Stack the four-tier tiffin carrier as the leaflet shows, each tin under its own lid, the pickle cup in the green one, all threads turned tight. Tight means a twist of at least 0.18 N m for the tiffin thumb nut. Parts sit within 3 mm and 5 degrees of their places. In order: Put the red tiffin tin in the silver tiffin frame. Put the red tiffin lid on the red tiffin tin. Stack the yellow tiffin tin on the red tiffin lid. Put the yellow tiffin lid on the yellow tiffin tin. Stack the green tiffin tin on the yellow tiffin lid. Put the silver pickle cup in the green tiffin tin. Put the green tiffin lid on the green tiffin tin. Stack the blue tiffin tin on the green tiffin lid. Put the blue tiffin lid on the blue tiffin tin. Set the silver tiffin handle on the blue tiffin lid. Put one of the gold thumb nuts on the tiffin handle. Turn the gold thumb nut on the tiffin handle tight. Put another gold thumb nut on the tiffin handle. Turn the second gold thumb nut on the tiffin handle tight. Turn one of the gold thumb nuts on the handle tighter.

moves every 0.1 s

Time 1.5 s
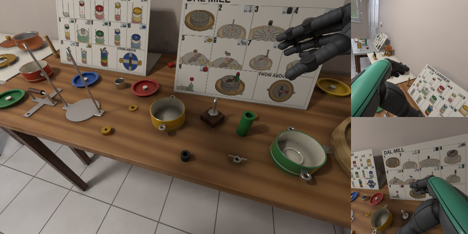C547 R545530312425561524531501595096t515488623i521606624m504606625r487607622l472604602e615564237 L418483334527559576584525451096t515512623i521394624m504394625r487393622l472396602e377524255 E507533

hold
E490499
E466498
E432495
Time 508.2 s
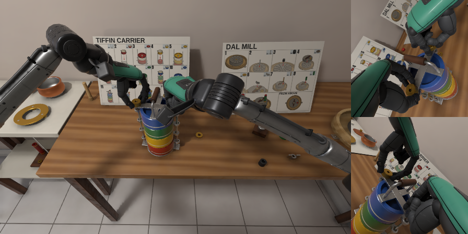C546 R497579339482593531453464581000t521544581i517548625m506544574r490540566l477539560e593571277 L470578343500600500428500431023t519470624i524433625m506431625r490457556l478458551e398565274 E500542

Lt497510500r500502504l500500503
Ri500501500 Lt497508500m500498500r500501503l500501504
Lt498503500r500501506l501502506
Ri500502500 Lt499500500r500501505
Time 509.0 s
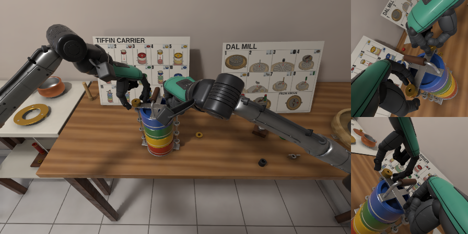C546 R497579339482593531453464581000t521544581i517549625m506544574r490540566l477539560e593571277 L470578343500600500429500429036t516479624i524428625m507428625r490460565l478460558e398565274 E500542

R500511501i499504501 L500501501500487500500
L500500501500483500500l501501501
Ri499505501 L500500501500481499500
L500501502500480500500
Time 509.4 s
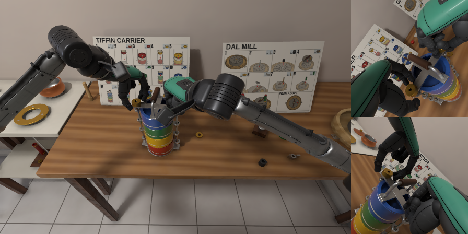C546 R497580339482593531453464581000t521544581i517549625m506544574r490540566l477539560e593571277 L470578343500600500447500415036t516479624i524428625m507428625r490460566l479461560e398566273 E500542

Ri499505501 L500501502500480500500
L500501502500481500500
Ri499506501 L500501501500483500500
L500500501500485500500
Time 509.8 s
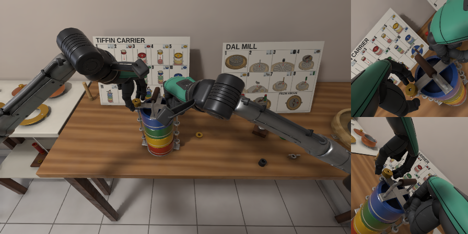C546 R497580339482593531453464581000t521544581i517549625m506544574r490540566l477539560e593571277 L471579343501600501473501404036t516479624i524428625m507428625r490460566l479461560e401567275 E500542

L499500501500489500500
Ri499506501 L500501502499493500500
Ri499507501 L500501502499496501500
hold
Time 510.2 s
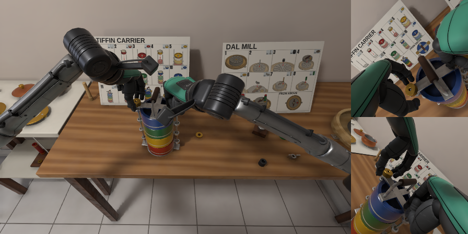C546 R497580339482593531453464581000t521544581i517549625m506544574r490540566l477539560e593571277 L471579343500600500485500401036t516479624i524428625m507428625r490460566l479461560e403568276 E500542

L499501502500500500500
hold
hold
Ri499507501
L500500501
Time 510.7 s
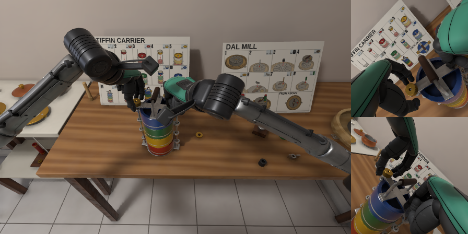C546 R497580339482593531453464581000t521544581i517550625m506544574r490540566l477539560e594571277 L470579343500600500485500401036t516479624i524428625m507428625r490460566l479461560e403568276 E500542

Ri499507501
Lt499495500i500504500m500504500
hold
R500511502 Lt500495500i500504500m500504500
Lt500496500i500504500m500499500
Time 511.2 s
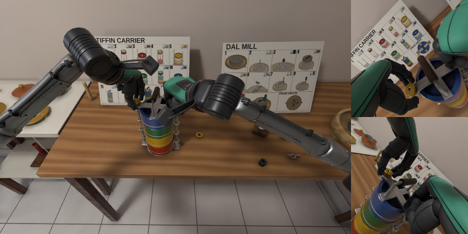C546 R497580339482593531453464581000t521544581i517551625m506544574r490540566l477539560e594571277 L471578343500600500485500401028t515474624i524432625m507431625r490460566l479461560e403568276 E500542

Lt500496500i500504500
Lt500496500i500504500
Lt500496500i500499500
Lt500496500
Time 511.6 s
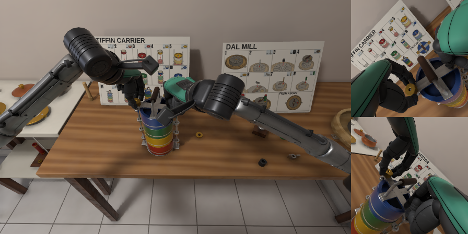C546 R497580339482593531453464581000t521544581i517551625m506544574r490540566l477539560e594571277 L471578343500600500485500401023t515470624i524434626m507429625r490460566l479461560e403568276 E500542

Lt500496500
Ri499505501 Lt500496499i499504500m500502500
R500511502 Lt501489496i499508498m499506498r500500497l500500498
Lt501487495i499509498m499507498l501500497
Ri500504501 Lt502484494i499509497m499508497r500500497
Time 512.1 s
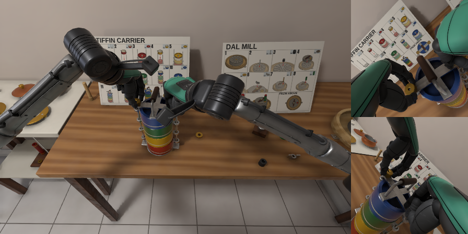C546 R497580339482593531453464581000t521544581i516552626m506544574r490540566l477539560e594571277 L471579343500600500485500401018t515466624i524435625m506431625r490460564l479461557e403568276 E500542

Lt502482493i499510497m500509497r500500497l501500497
Ri500503500 Lt502482493r500500497
Lt502481493i498510497m500510497r500500497l500500498
Ri500501500 Lr500500497l500500498
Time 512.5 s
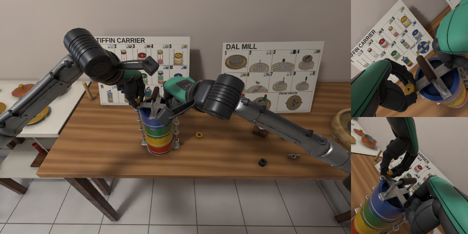C546 R497580339482593531453464581000t521544581i517552626m506544574r490540566l477539560e594571277 L471579343500600500485500401017t515465623i524436625m506431625r490460560l479461554e403568276 E500542

L499501502500502500500t502480492l500500498e497496500
L499501502500506500500i498510497m500511496r500499497l500499498
L499500502500509500500t503478491i498511497
Ri499501500 L499501502500510500500t502475489i498512496m500512495l500499499
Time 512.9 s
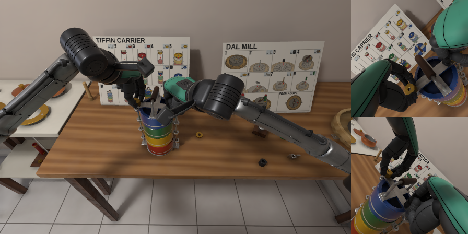C546 R497580339482593531453464581000t521544581i517552626m506544574r490540566l477539560e594571277 L470579343500600501476501403017t516465623i524436625m506432624r491459557l479460552e401566275 E500542

Ri499500500 L499501502500510500500t502474489i498513496m500513496r499499499l500499499
L500500502499510500500t501475489
L500500502499510500500t500475489m500512496r500498499l500499499
Ri500498499 L500501501500510500500
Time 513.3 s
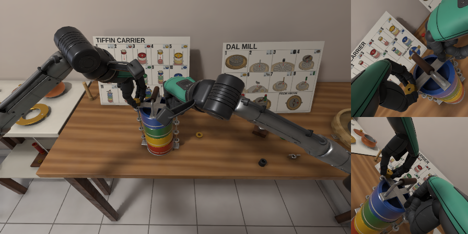C546 R497580339482593531453464581000t521544581i516553626m506544574r490540566l477539560e594571277 L470579343500600500462500408016t518465623i524437625m506432625r490458556l478459551e399566274 E500542

L500501501500510500500
Ri500498499 L500501501500510500500t498475489
Ri500497499 L500500501500509500500
L500500501500506500500t496475490r499499500
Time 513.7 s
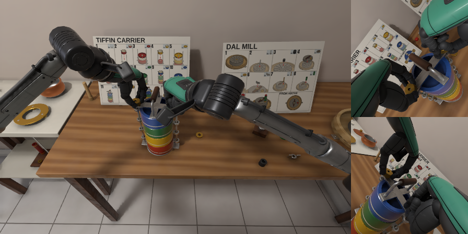C546 R497580339482593531453464581000t521544581i517551625m506544574r490540566l477539560e594571277 L470579343500600501450500413015t519465623i524436625m505433625r490457556l478458551e398565273 E500542

L501501501500504500500
L501501501499504499500t495476489
L500501501499504499500
L501501501500504500500
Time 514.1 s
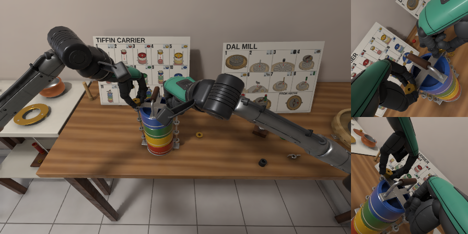C546 R497580339482593531453464581000t521544581i517551625m506544574r490540566l477539560e594571277 L470579343501600500446501416015t519465623i524437625m505433625r490457556l478458551e398565273 E500542

Lt494476489
Ri500497499
hold
hold
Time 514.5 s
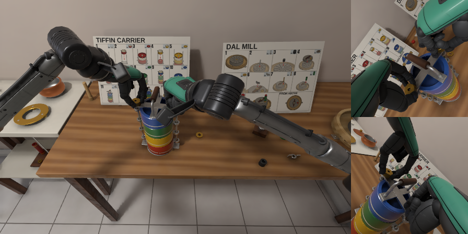C546 R497580339482593531453464581000t521544581i517551625m506544574r490540566l477539560e594571277 L470579342500600501445501416015t517465623i524437625m505432625r490457556l478458551e398565273 E500542

Lt497487496i499506498m501506498
Lt501500500i500499500m500501500
Lt500501500m500499500
Lt500501500i500498500m500499500
Lt500501500i500498500m500498500
Lt500502500i500497500m500497500
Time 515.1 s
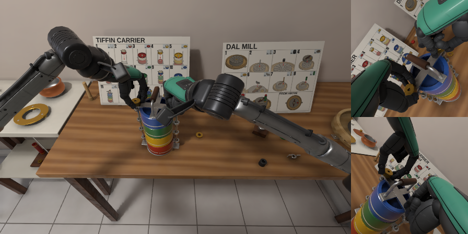C546 R497580339482593531453464581000t521544581i517551625m506544574r490540566l477539560e594571277 L470579342500600501445501417021t518468624i524435625m505430625r490457556l478458551e398565273 E500542

Lt499510500i500494500m500493500r500502503l500501503
Lt498510500m501494500r500501503
Li500496500m501498500r500502506l501502506
Lm501502500r500501504
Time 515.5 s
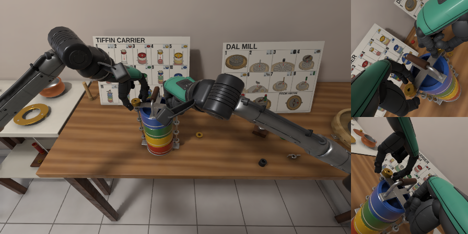C546 R497580339482593531453464581000t521544581i517551625m506544574r490540566l477539560e594571277 L470579342500600501445501417035t516477624i524429625m506424625r490458559l478460554e398565273 E500542

Lt499501500m500504500r500500504l500500503
Lr500500502l500500502
L499500502500499500500r500500502
L499500502500495500500
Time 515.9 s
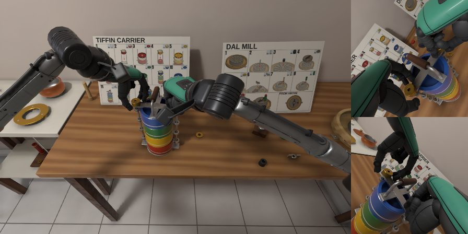C546 R497580339482593531453464581000t521544581i517551625m506544574r490540566l477539560e594571277 L470579343500600501445501416035t515478624i524428625m506428625r490459564l478461558e398565273 E500542

L500500502499491500500r500500502l501500501
L501501501499487500500r500501501
L500501502500484500500r500501501
L500500502500483501500
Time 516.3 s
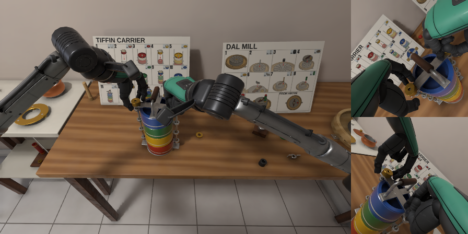C546 R497580339482593531453464581000t521544581i517551625m506544574r490540566l477539560e594571277 L470579343501600500461500408035t515478624i524428625m506428625r490460566l479461559e399566274 E500542

L500500502500485501500
L500500502500487500500
L500501502499489500500
L500501502499492500500
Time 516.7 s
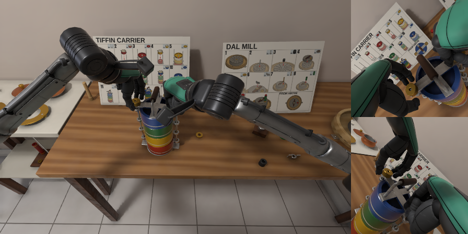C546 R497580339482593531453464581000t521544581i517551625m506544574r490540566l477539560e594571277 L470579343500600500480500402035t515478624i524428625m506428625r490460566l479461559e402567276 E500542

L500501502500495500500
hold
hold
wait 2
Lt500496500i500504500m500504500
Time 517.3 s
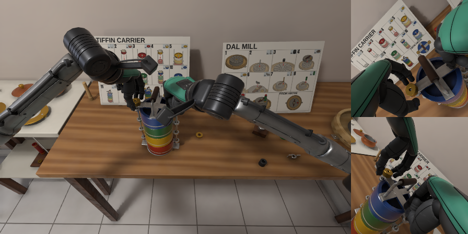C546 R497580339482593531453464581000t521544581i517551625m506544574r490540566l477539560e594571277 L470579343500600500485500401035t515478624i524428625m506428625r490460566l479461559e402567276 E500542

hold
Li500504500m500504500
Ri501497498 Lt500497500i500504500m500504500
Lt499497500i500504500m500504500
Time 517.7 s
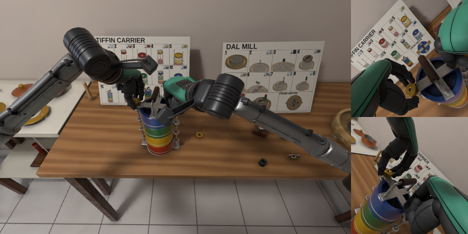C546 R497580339482593531453464581000t521544581i517551625m506544574r490540566l477539560e594571277 L470579343500600500485500401026t516474624i524433625m506433625r490460566l479461559e402567276 E500542

Lt499497500i500504500m500505500
Lt500497500i500504500m500499500
Lt500497500i500499500
Ri500498499 Lt501496499i499502499m500504499
Lt501488497i498507498m500509498r500500498l500500498
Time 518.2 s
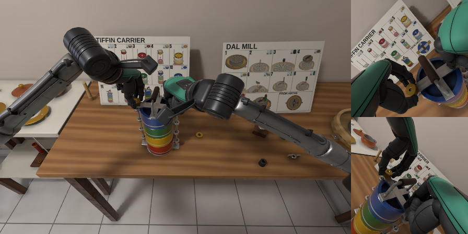C546 R497579339482593531453464581000t521544581i517550625m506544574r490540566l477539560e594571277 L470579343500600500485500401022t515471624i524435625m506433625r490460566l479461559e402567276 E500542

Lt502484495i498510497m500511496r500500497
Lt502482494i499511497m500511496r500500497l501500497
Lm500510496r500500497
Ri500499499 Lr500500497l501499498
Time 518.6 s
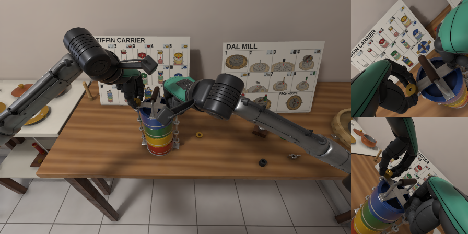C546 R497579339482593531453464581000t521544581i517550625m506544574r490540566l477539560e594571277 L470579343500600500485500401018t515469624i524437625m506435625r490460562l479461556e402567276 E500542

Lr500500497l500500498
Ri500499499 Lr500500497l500500498
Ri500499499
Ri500499499 Lt501481494r500499497l500499498
Lt502480493i498510497m499511496l500499498
